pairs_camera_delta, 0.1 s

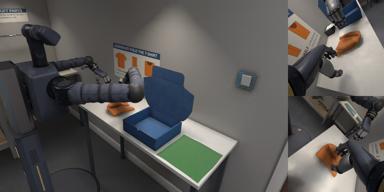R -158 9 1316, 0 90 44, -82 -25 51, 43, tips 15 18 124, 21 76 125, 4 76 125, -13 76 122, -28 78 109. L -318 -79 1503, 8 91 41, -93 -8 37, 56, tips 15 -12 124, 21 -82 125, 4 -84 126, -13 -83 121, -28 -85 109. Base. Camera 1549, 1 -90 -44

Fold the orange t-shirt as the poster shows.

R: position x=+17 y=-2 z=+3 rotation rx=+0.9 ry=+6.2 rz=+4.3 grip=+1 thumb thumb_x=+0 thumb_y=+0 thumb_z=+0 index index_x=+0 index_y=+0 index_z=+0 middle middle_x=+0 middle_y=+0 middle_z=+0 ring ring_x=+0 ring_y=+0 ring_z=+0 little little_x=+0 little_y=+0 little_z=+0 | L: position x=+14 y=-2 z=+0 rotation rx=+0.2 ry=+0.8 rz=+0.6 grip=-3 thumb thumb_x=+1 thumb_y=-4 thumb_z=-1 index index_x=+0 index_y=+3 index_z=+0 middle middle_x=+0 middle_y=+3 middle_z=+0 ring ring_x=+0 ring_y=+3 ring_z=+0 little little_x=+0 little_y=+2 little_z=+0 | base forward=+0 left=+0 turn_left=+0.0
